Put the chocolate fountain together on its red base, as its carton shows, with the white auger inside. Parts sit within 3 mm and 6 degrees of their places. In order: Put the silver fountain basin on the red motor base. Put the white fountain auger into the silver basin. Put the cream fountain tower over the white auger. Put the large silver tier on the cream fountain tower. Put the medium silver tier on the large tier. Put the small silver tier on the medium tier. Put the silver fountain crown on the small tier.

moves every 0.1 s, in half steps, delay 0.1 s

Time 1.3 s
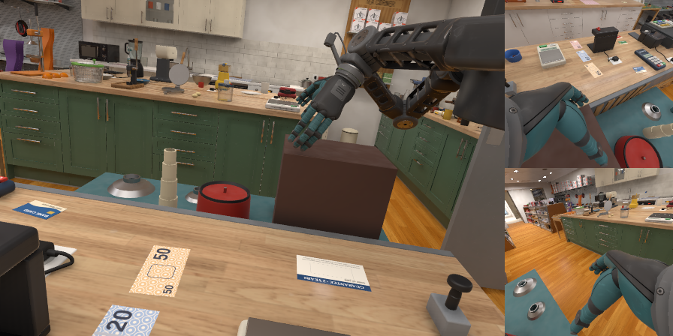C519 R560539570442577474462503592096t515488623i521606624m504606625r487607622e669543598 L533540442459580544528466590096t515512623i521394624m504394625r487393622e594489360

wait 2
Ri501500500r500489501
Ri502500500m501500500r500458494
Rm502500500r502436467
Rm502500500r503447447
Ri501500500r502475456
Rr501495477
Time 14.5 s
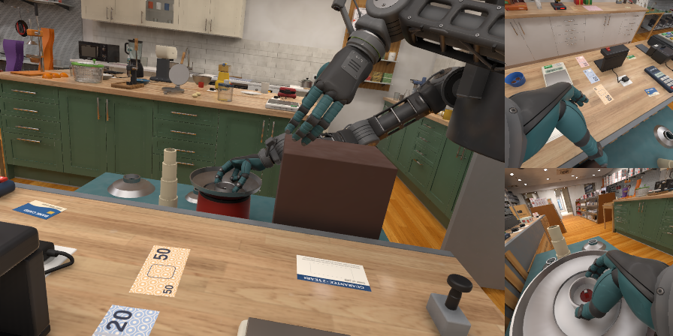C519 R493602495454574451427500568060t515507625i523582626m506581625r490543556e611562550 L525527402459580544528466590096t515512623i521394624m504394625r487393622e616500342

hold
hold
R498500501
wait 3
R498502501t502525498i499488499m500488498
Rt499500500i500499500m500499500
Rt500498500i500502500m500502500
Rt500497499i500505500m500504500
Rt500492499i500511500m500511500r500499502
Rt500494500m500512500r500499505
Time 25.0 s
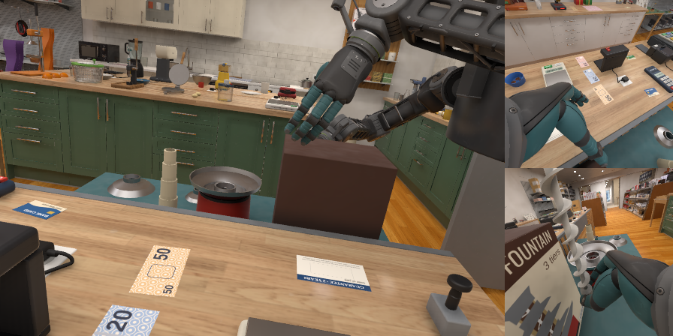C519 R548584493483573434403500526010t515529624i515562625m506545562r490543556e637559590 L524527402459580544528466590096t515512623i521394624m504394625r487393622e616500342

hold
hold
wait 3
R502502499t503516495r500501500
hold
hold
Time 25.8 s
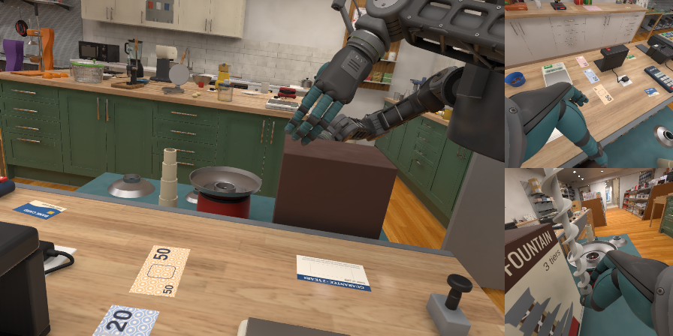C519 R548585493482573434403500526010t515529624i515562625m506545562r490543556e637559590 L524527402459580544528466590096t515512623i521394624m504394625r487393622e616500342

hold
B503500500
B512500500
B526499500
B539499501
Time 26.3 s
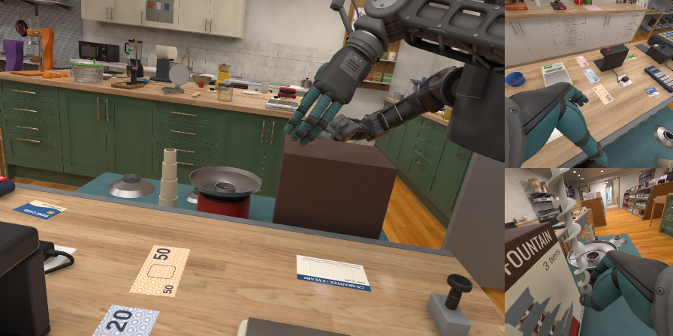C519 R546585493483573434403501526010t516529624i515562625m506545562r490544556e632559591 L522527402459580544528466590096t515512623i521394624m504394625r487393622e611500343

B550499501
R494498500 B558499501
B563499501
Rt501515496i503484494 B564499501
B562498501
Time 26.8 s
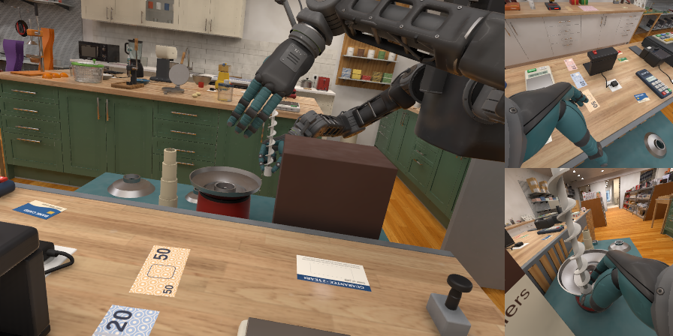C519 R517585497482573434403500526010t516529624i515562625m506545562r490544556e601559594 L493527405458580544528466590096t515512623i521394624m504394625r487393622e582500346

B557498501
B549499500
B539499500
B527499500
B513500501
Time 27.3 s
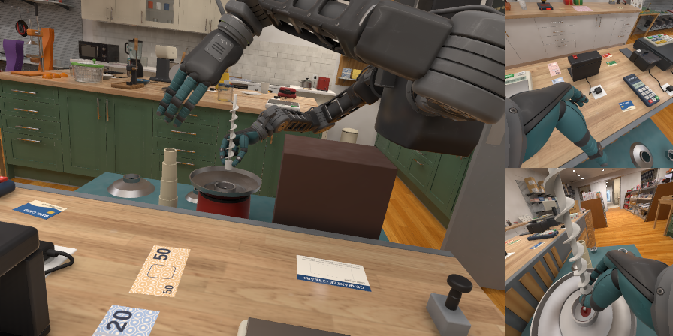C519 R490584500483573434403500525010t516528624i516561625m506545562r490544556e577559598 L467527408458580543528466590096t515512623i521394624m504394625r487393622e558500349

hold
hold
hold
hold
hold
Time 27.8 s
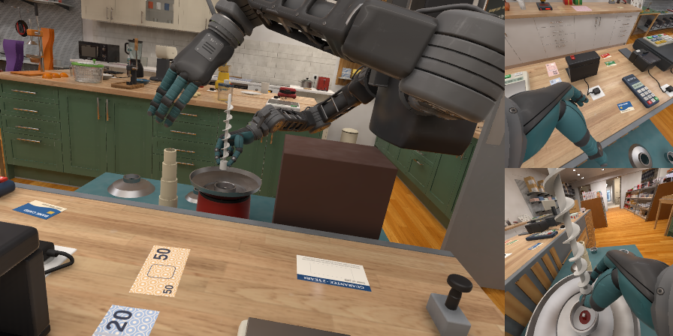C519 R489585500483573434403500525010t516528624i516561625m506545562r490544556e577559597 L466527409458580543527465590096t515512623i521394624m504394625r487393622e557500349

hold
hold
hold
R503496495500504500500
R508496488503508500500
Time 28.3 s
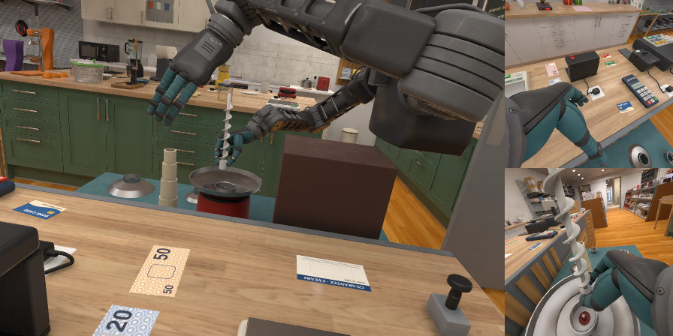C519 R489585500483573434403500526010t516528624i516561625m506545562r490544556e577559597 L465527408458580543527466590096t515512623i521394624m504394625r487393622e557500349

R517510477503514500500
R522526473500518500500
R518538482500514500500
R508544493500506500500
R500540500500502500500
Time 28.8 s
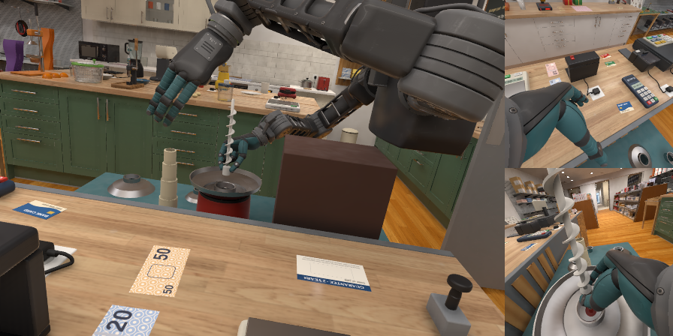C519 R492590495475573437407500537010t516528624i516561625m506545562r490544556e579566591 L466527408458580543527466590096t515512623i521394624m504394625r487393622e557500349

R500526500
R500514500
hold
Rt500516495i502485495
R500500500
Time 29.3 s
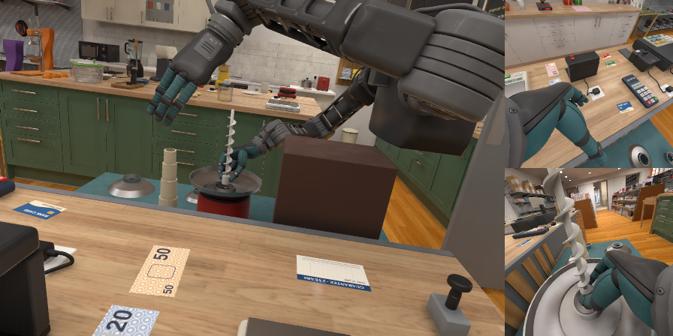C519 R492595495475573437407500537010t516528624i516561625m506545562r490544556e581568590 L465527408458580543527466590096t515512623i521394624m504394625r487393622e557500349

hold
hold
R500502500
R500504497
R500508497502498499500
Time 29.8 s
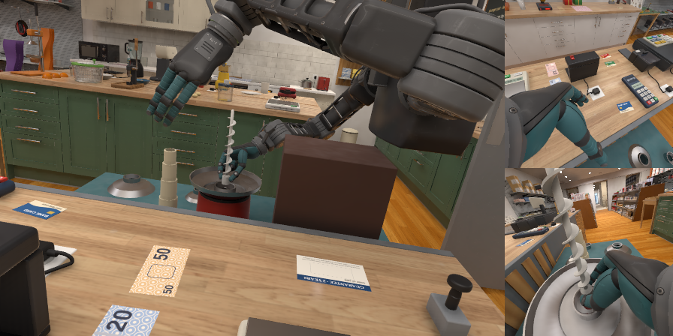C519 R492595495475573437407500537010t515529624i516562625m506545562r490544556e581568590 L465527408458580543527466590096t515512623i521394624m504394625r487393622e557500349

R500510497
R500510500
R502512499
R500512500e498498501
R500510500501500502500
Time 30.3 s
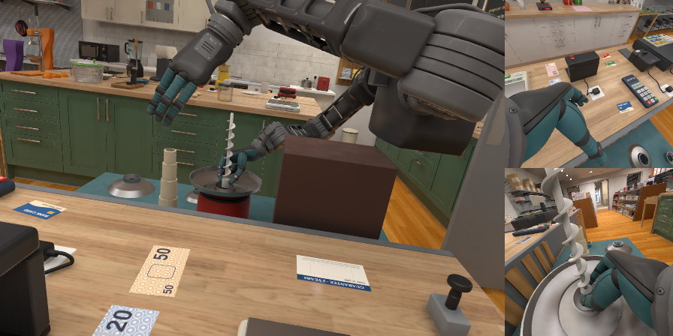C519 R493598494476574437407500536010t515529624i516562625m506545562r490544556e581568590 L465527408458580543527466590096t515512623i521394624m504394625r487393622e557500349

R498510501
R500512500
R500510500
R500508500
R500506500
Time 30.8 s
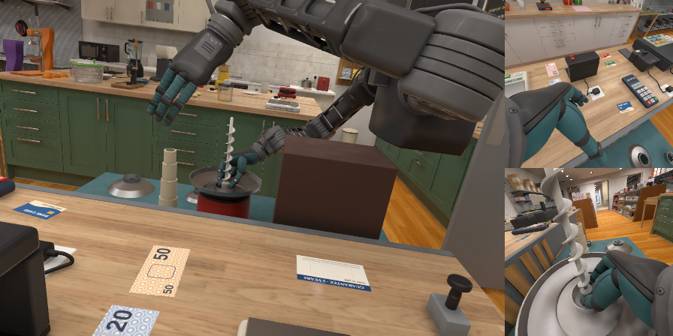C519 R493601495475574437407499536010t515529624i515562625m506545562r490544556e581569589 L465527408458580543527466590096t515512623i521394624m504394625r487393622e557500349

R500504500
hold
hold
hold
Rt501508498i501492498
Rt501500500i500499500
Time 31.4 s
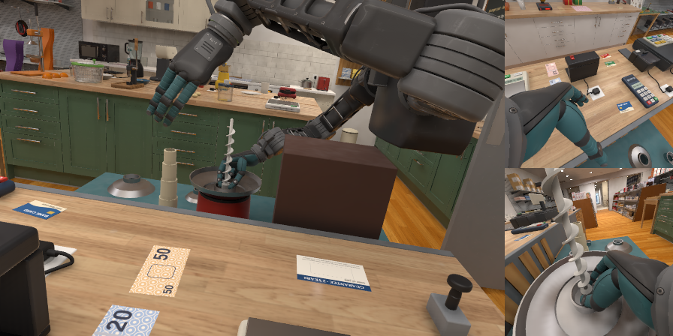C519 R493602495475574437407499536010t515529624i515562625m506545562r490544556e581569589 L465527408458580543527466590096t515512623i521394624m504394625r487393622e557500349

Rt500498500i500502500
Rt500498500i500502500
hold
hold
R501496504t500499500
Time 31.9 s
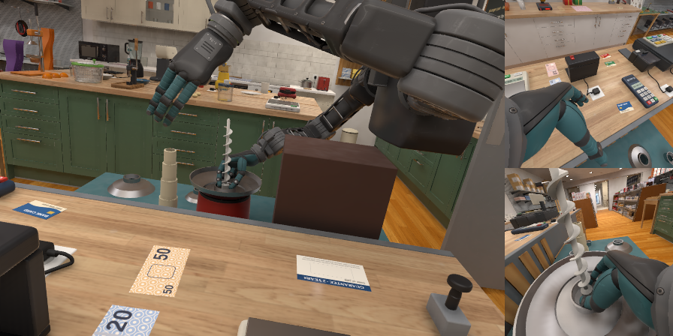C519 R493601495475574437407499536013t515526624i515564626m506545562r490544556e581569589 L465527408458580543527466590096t515512623i521394624m504394625r487393622e557500349

R506486513
R509474526
R514466535t500501500i500502500m500499503r500499503
R514454538m500499504r500497506
R513442539500502500500m500499508r500497506e507462542
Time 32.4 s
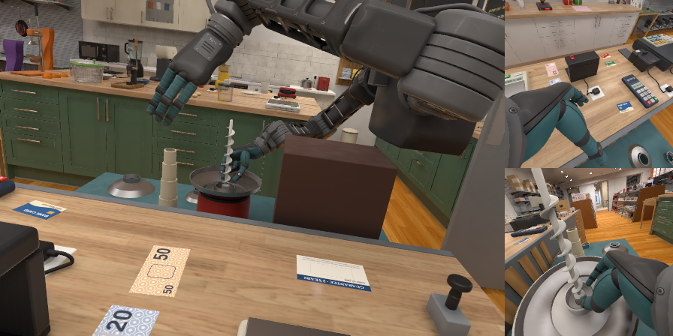C519 R495594501475574437407499536014t515526624i515566626m507544565r490542558e584564596 L465527408458580543527465590096t515512623i521394624m504394625r487393622e557500349

R507422533500504500500m500500505r500498506e494460536
R501402523500506500500m500500503r500499505
R495390507m500500502
R488386492499504498500m500500502r500500502
R481388484499506498500e435480479
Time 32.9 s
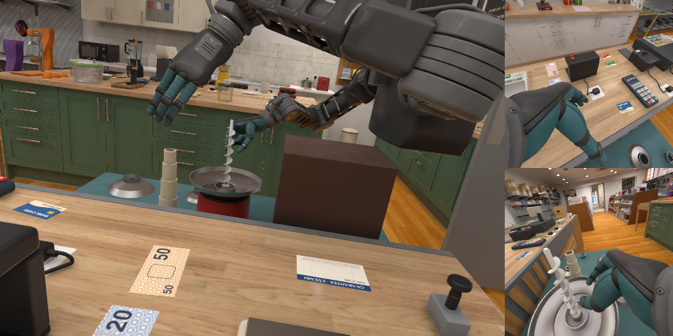C519 R495569506473574438408500540013t515527624i515567626m507543570r490540566e578556600 L466527408458580543527466590096t515512623i521394624m504394625r487393622e557500349

R480388480500506500500m500500502e427478470
R479390476501506502500m500500502e422476461
R478392471500506500500m500500502e419472451
R475392468500506500500m500500502e416466445
R474392467500506500500e418458441
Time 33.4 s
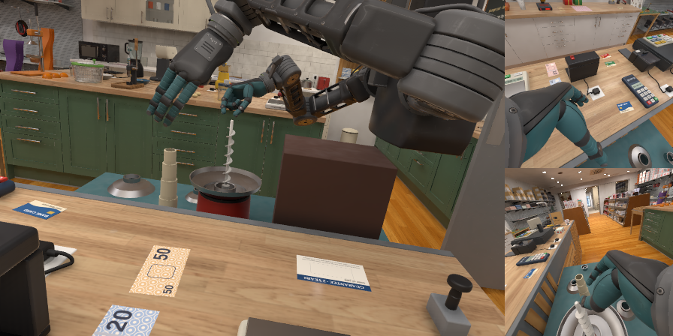C519 R489539499469574440411500545013t515527624i515567626m507543573r490540566e558549590 L465527408458580543527466590096t515512623i521394624m504394625r487393622e557500349

R476398466e425452443
R477404467500504500500
R481424474500504500500
R487448482500504500500
R494472490
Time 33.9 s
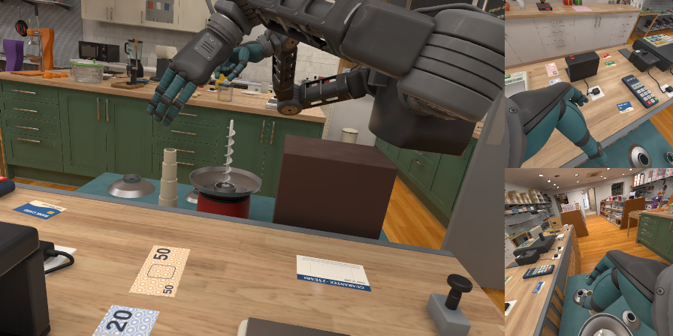C519 R483518492467574441413500549013t515527624i515567626m507543574r490540566e542538577 L465527408458580543527466590096t515512623i521394624m504394625r487393622e557500349

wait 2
R498500501
hold
Rt500499501i500502500m499500501
Rt500491502i500512502m499501512
Rt500477502i501524502m498512533
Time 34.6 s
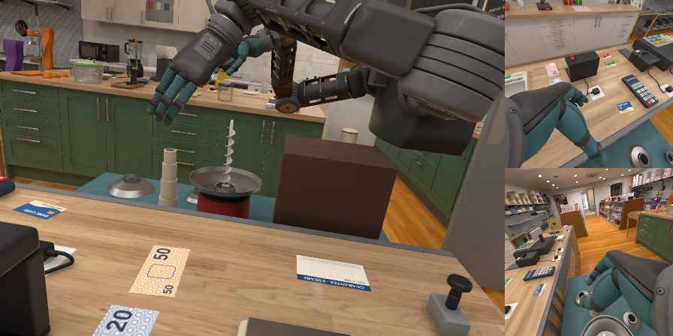C519 R483516491467574441413500549015t515526624i515568626m506543575r490540566e541537576 L465527408458580543527466590096t515512623i521394624m504394625r487393622e557500349

Rt500467499i504532499m498542547
Rt500470497i507526497m499555539
Rt500481497i507516497m502549519
Ri505507498m502528503
Rm502512499
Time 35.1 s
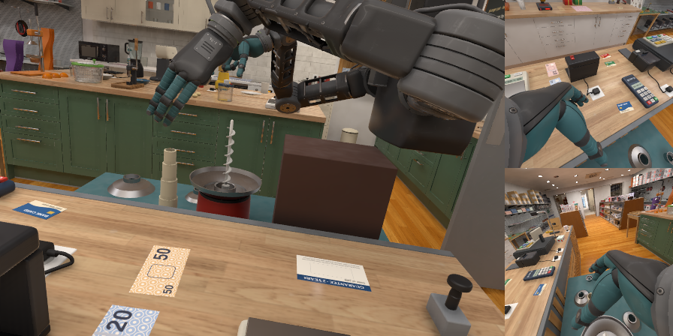C519 R483516491467574441413500549096t515489623i522604625m505598626r490540566e541537576 L465527408458580543527466590096t515512623i521394624m504394625r487393622e557500349

hold
B504500499
Rm500501500 B516499498
B530499497
B538499496
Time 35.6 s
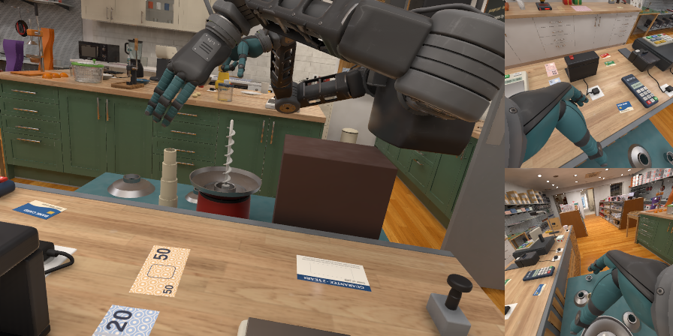C519 R480517492467574441413500549096t515488623i524602625m507606625r490540566e536537577 L462528409459580544528465590096t515512623i521394624m504394625r487393622e551500350

B532499496
B517500498
hold
hold
hold
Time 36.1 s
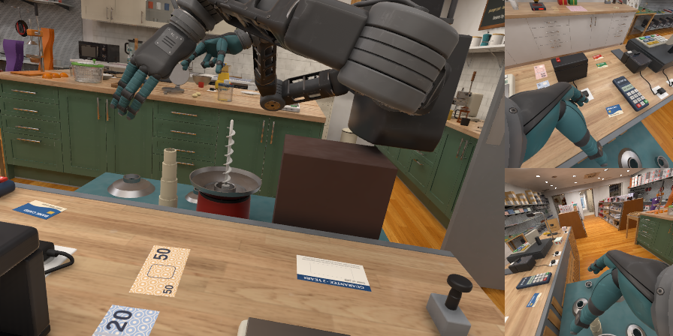C519 R468516495466574442413500550096t515488623i524602625m506606625r490540566e528537578 L450527412459580544528466589096t515512623i521394624m504394625r487393622e541500352

hold
hold
hold
hold
R500500500
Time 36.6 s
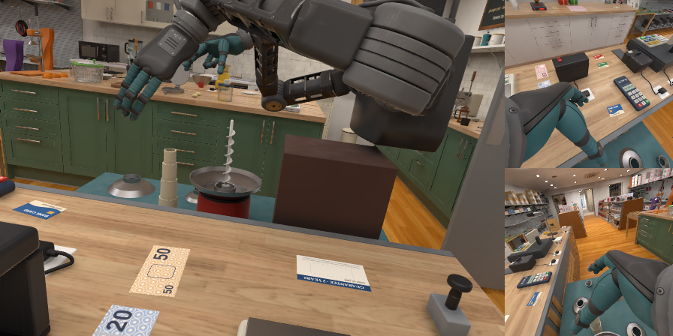C519 R469516495466574442413500550096t515488623i524602625m506606625r490540566e528537578 L450527412459580544528466589096t515512623i521394624m504394625r487393622e541500352

hold
hold
R492508507500496500500t500515501i500491500m500489500
R482520513498490501500t500516501i500490500m500488500
R467538523497482500500t500514501i500490500m500488500
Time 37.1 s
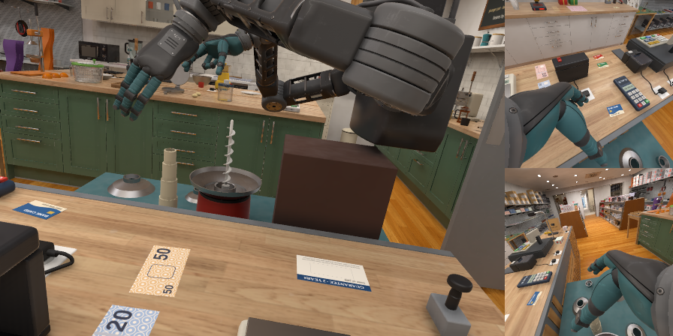C519 R467518496468574441412500547082t515499625i523595626m506598625r490540566e530539580 L450527412459580544529466589096t515512623i521394624m504394625r487393622e541500352

R454556532496474501500i500491499m500488500
R442570540496468501500t500505500i500496500m500495500
R439578542494464502500i500496500m500495500
R439582539494462502500t500502500m500499500
R440586538494462502500t500507500i500496500m500496500r500500499
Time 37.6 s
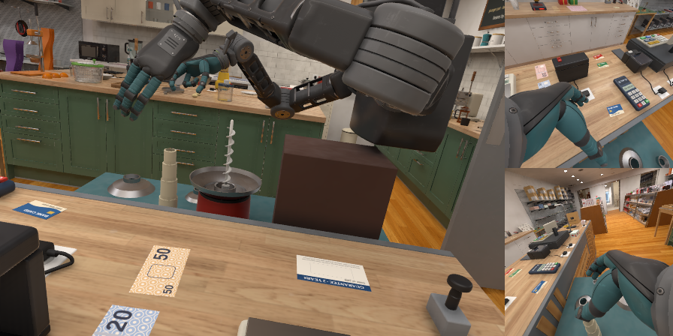C519 R453536505487571431402500519065t515507624i524587626m506588625r490540566e541547590 L450527412459580544529465589096t515512623i521394624m504394625r487393622e541500352

R442588534493464501500t500503500i500499500m500499500r500501500
R445592528493464501500t500509500i500496500m500495500r500500498
R450596519493462501500t500497500i501500500m500499500r500500501
R456598514496462501500t500497500i501500500
R466602503496464501500i500501500
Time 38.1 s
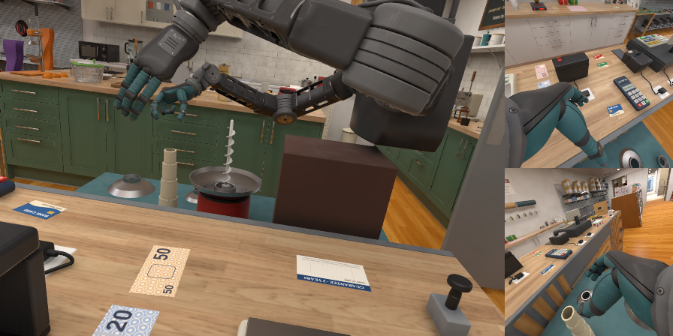C519 R441561511511567426401500485059t515510625i524585626m506584625r490540566e540552585 L450527412459580544528466589096t515512623i521394624m504394625r487393622e541500352

R475604492494464500500m500501500
R489606478496462498500
R500600466496464498500
R512588458497466500500
R517574459497470500500
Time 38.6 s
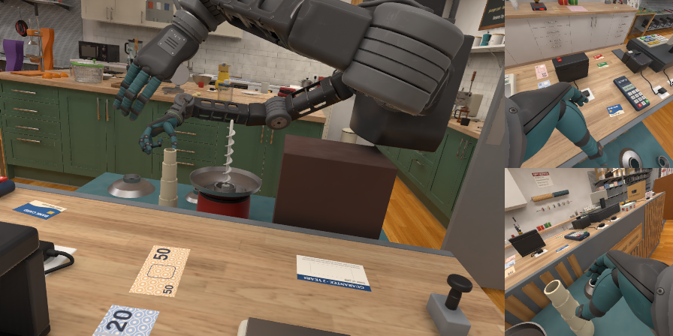C519 R440586505536562431411500454061t515509625i524585626m506585625r490540566e531552566 L450527412459580544528466589096t515512623i521394624m504394625r487393622e541500352

R515550469499480498500
R511530480500490500500
R506514492
R504508499502498499500
hold
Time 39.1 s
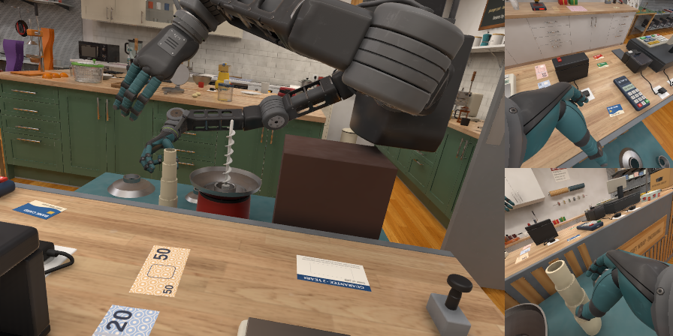C519 R443594501543562434417500445061t515509625i524585626m506585625r490540566e528551558 L450527412459580544529466589096t515512623i521394624m504394625r487393622e541500352

hold
hold
hold
R502506496
R505512488
R511522480
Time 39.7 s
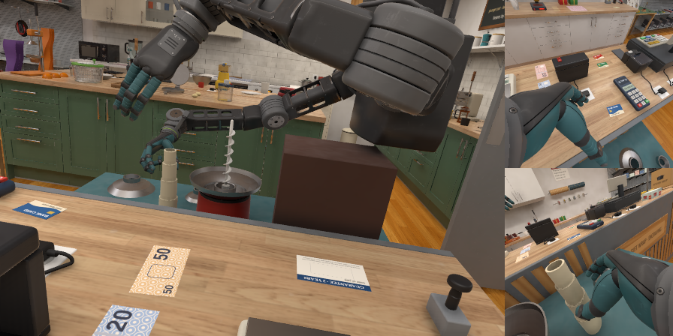C519 R443595500544562434417500445061t515509625i524585626m506585625r490540566e528551558 L450527412459580544529466589096t515512623i521394624m504394625r487393622e541500352

R516528476
R516530476
R516528476
R513524481
R510518487
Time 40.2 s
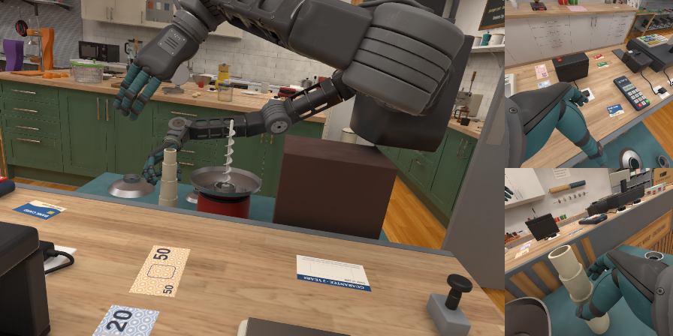C519 R447603493544562434417500445061t515509625i524585626m506585625r490540566e531556556 L450527412459580544528466589096t515512623i521394624m504394625r487393622e541500352

R505510493
hold
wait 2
Rt500505500i500495500m500495500
hold
Rm500495500
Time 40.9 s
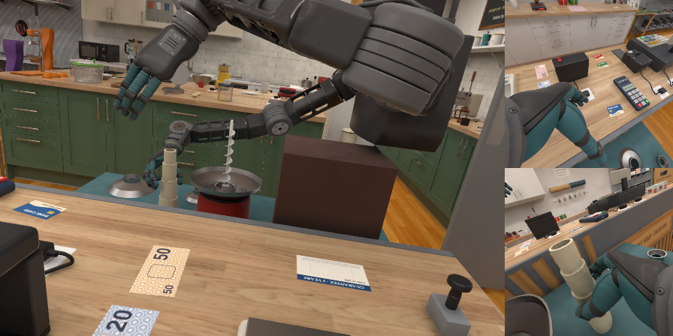C519 R448604492544562434417500445057t515511625i524583626m506583625r490540566e531556555 L450527412459580544529466589096t515512623i521394624m504394625r487393622e541500352

Rt500504500i500495500m500495500
Rt500499500i500495500m500495500
Ri500495500m500495500
Ri500495500m500495500
Ri500494500m500495500
